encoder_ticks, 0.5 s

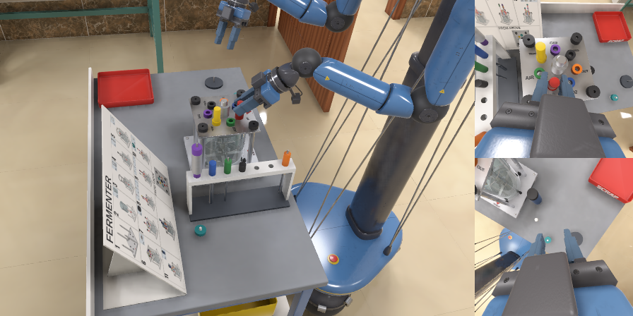R joints 25 2 112 23 -101 -57, 474 -302 228, 33 27 -90, 64 -77 0, 40. L joints -30 -7 111 -11 -61 14, 502 18 220, 68 -20 -71, -29 -96 -1, 25. Torso joints 834. Base. Camera 778 896 959, -21 -66 -72, -97 24 7
2328,2067,3322,2311,896,1395,40,1711,1971,3315,1925,1356,2209,25,834,0,0,2048

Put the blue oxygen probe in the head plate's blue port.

2328,2067,3322,2311,896,1395,40,1714,1973,3372,1928,1298,2199,25,834,0,0,2048
